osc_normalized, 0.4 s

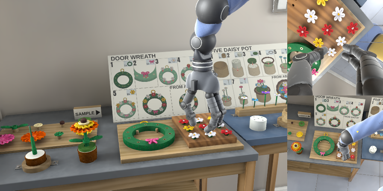R 538 90 88, -1 0 -100, -95 -32 1, 43, tips 0 -34 177, 15 32 178, -15 32 178. Camera -99 582 442, 87 -40 -30, -43 -90 -5

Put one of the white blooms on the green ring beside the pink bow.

[-0.044, -0.150, -0.055, -0.003, -0.005, -0.154, 0.43, 0.000, 0.000, 0.000, 0.000, 0.000, 0.000, 0.000, 0.000, 0.000]
